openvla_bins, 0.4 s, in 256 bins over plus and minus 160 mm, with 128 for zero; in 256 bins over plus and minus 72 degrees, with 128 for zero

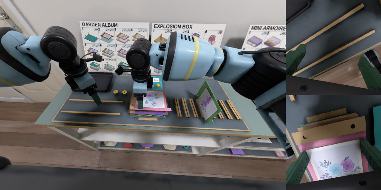R -7 10 451, 0 63 78, 5 -78 63, 95. L -214 -1 416, 0 63 78, 67 58 -46, 98. Base. Head 3 51. Camera 440, 0 -63 -78

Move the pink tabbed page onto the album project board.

177 73 166 128 128 128 189 128 128 128 128 128 128 226 128 128 128 128 128
